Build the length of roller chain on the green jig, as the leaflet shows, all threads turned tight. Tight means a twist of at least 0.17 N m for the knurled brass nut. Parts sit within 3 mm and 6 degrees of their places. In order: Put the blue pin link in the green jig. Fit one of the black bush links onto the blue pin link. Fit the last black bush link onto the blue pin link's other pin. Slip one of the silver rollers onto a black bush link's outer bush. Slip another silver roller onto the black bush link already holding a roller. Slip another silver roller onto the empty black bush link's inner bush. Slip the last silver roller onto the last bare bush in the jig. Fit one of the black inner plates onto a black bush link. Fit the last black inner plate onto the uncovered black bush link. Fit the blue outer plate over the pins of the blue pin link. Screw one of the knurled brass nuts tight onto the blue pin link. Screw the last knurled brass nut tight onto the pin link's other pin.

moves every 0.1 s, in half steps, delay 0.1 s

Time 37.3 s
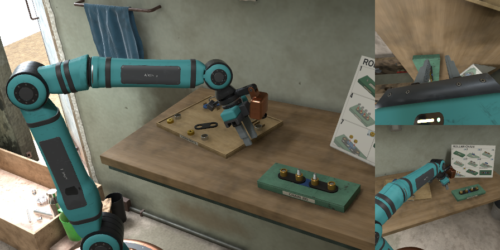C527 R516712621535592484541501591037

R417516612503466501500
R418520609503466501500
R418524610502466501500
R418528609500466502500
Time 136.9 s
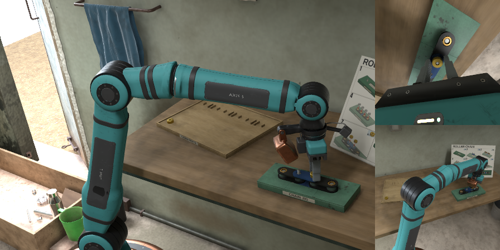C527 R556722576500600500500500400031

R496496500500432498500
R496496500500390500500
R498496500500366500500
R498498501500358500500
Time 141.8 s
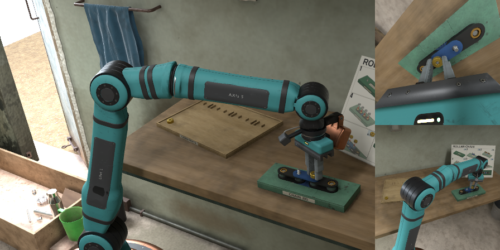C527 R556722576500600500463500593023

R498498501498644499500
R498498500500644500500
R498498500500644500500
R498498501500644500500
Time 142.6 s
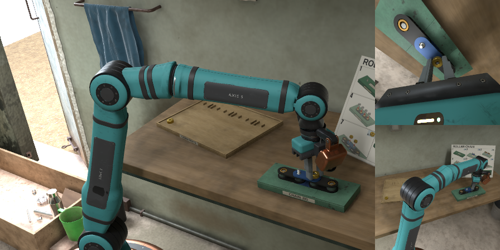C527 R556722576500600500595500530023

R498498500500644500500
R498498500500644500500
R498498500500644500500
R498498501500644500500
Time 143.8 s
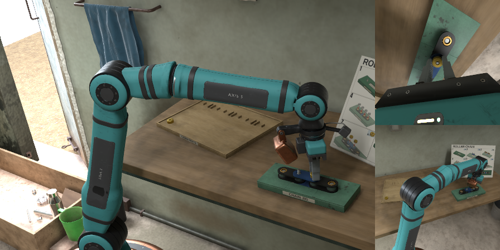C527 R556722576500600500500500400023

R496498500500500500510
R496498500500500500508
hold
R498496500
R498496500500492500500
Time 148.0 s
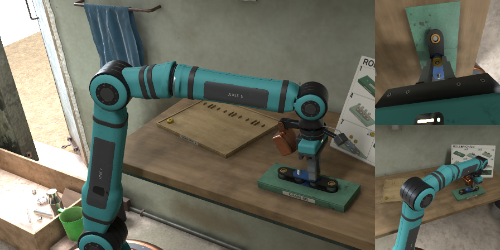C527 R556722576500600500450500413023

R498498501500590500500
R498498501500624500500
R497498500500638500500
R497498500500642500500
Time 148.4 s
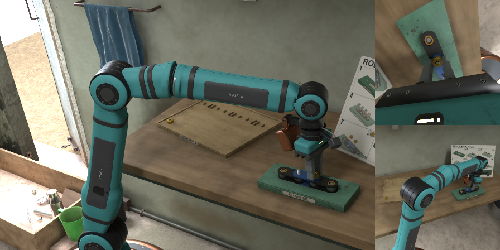C527 R556722576500600500421500439023

R497498501500644500500
R498498501500644500500
R498498500500644500500
R498498500500644500500
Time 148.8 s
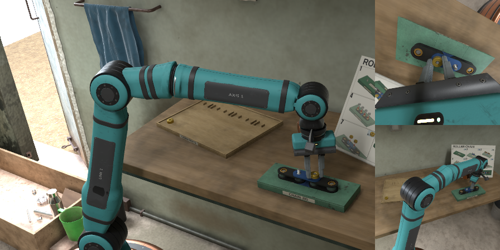C527 R556722576500600500401500516023

R498498501499644498500
R497498499499644498500
R497498500499644499500
R497498501500644500500
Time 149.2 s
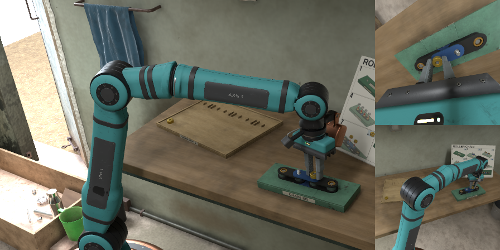C527 R556722576500600500444500583023

R497498501500644500500
R498498502498644500500
R498498500498644500500
R496498501500644500500
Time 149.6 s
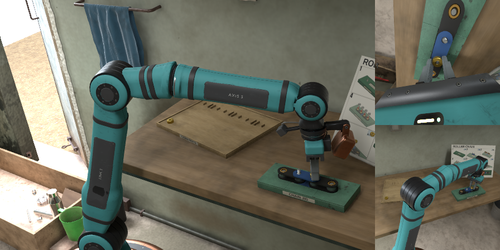C527 R556722576500600500523500597023

R496498502500644500500
R497498500500644500500
R497498500499644502500
R497498501499644502500
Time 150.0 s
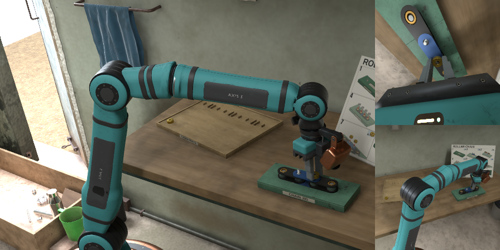C527 R556722576500600500587500549023

R497498501499644502500
R498498502500644500500
R498498500500644500500
R498498501500644500500
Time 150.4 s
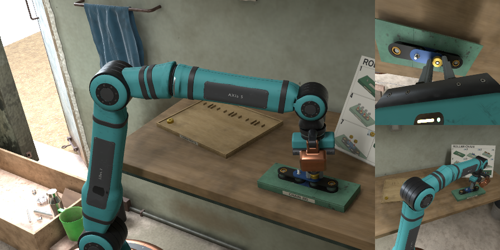C527 R556722576500600500595500470023

R498498501500644500500
R497498500500644500500
R497498500500638500500
R497498501500600500500
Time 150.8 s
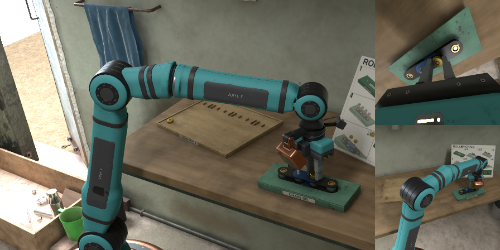C527 R556722576500600500543500410023

hold
hold
hold
hold
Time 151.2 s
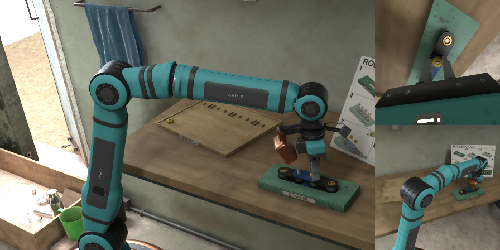C527 R556722576500600500501500400023

hold
R498498500500500500510
R498498500500500500508
hold
hold
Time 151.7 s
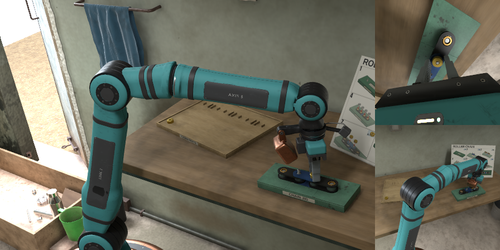C527 R556722576500600500500500400031

R496496500500476500500
R496496500500432500500
R498496500500390500500
R498496500500366500500
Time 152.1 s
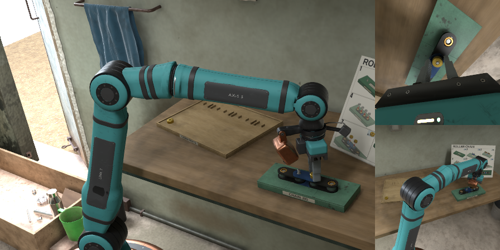C527 R556722576500600500513500401031

R498496501500360500500
R497496501500358500500
R497496500500356500500
R497496500500356500500
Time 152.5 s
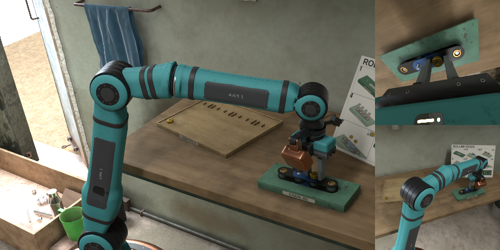C527 R556722576500600500578500438031

R498498501500356500500
R496498501500356500500
R498498500500356500500
R496496499500356500500
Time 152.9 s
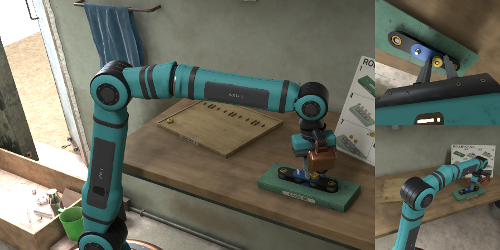C527 R556722576500600500599500515031

R497496501501356498500
R497496501501356498500
R497496500501356499500
R497496499500356500500
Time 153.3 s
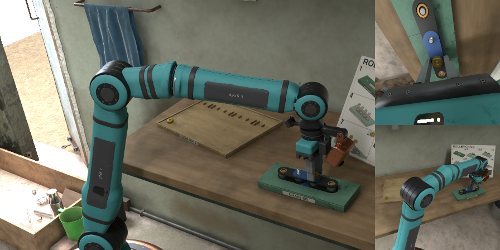C527 R556722576500600500556500583031

R497496499500356500500
R498496500500356500500
R498498500500356500500
R498498501500356500500
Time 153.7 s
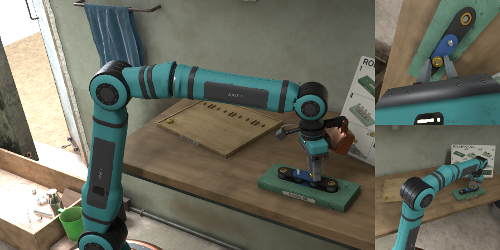C527 R556722576500600500477500597031

R497498501500356500500
R497496500502356501500
R497496500501356501500
R497496499500356500500
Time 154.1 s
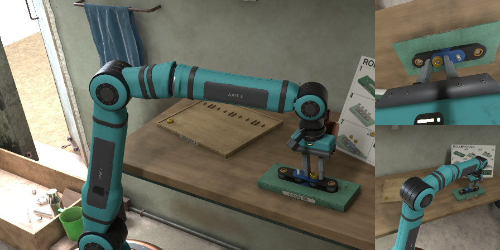C527 R556722576500600500413500550031

R498496501500356500500
R496496500500356500500
R498496500500356500500
R498498499500356500500
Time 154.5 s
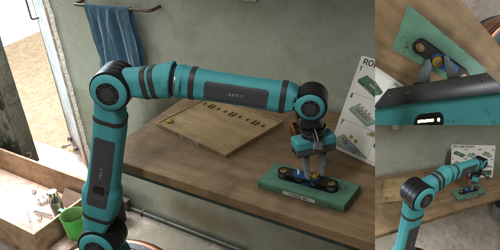C527 R556722576500600500405500470031

R497498501500380500500
R497498500500424500500
hold
hold
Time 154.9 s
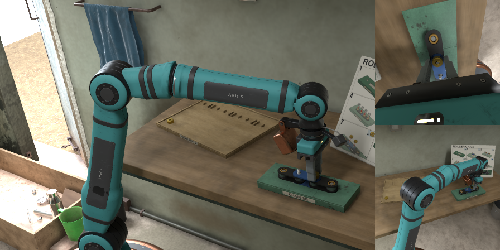C527 R556722576500600500443500418031

R498496501500500500469
hold
hold
R498496501500500500500
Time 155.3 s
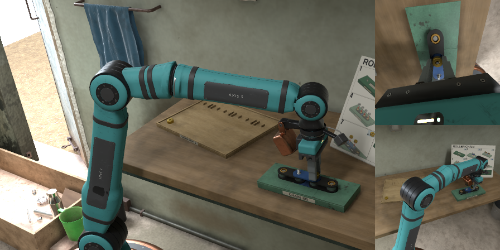C527 R556722576500600500450500413023

R497496499500524500500
R497496499500568500500
R497496499500610500500
R497496500500634500500
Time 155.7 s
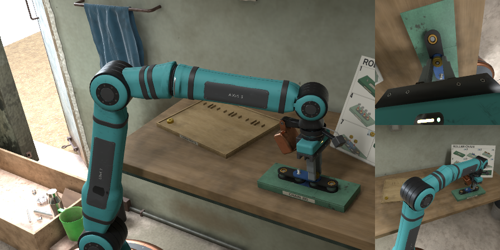C527 R556722576500600500440500420023

R497496500500642500500
R497496501500644500500
R497496501500644500500
R498496502500644500500
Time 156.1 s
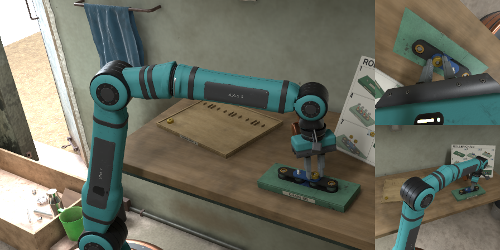C527 R556722576500600500400500496023

R498496500500644500500
R498496501500644500500
R498496501500644500500
R497496500500644500500
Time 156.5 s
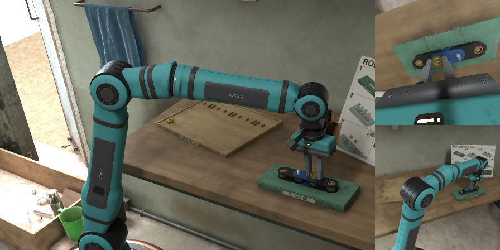C527 R556722576500600500422500563023

R497496500500644500500
R497496501498644499500
R498496501498644499500
R498496500498644500500
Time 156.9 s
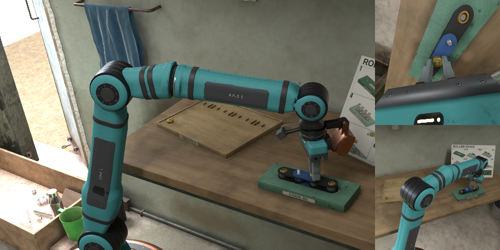C527 R556722576500600500503500600023

R498496500500644500500
R498496501500644500500
R497496499500644500500
R497496500499644501500
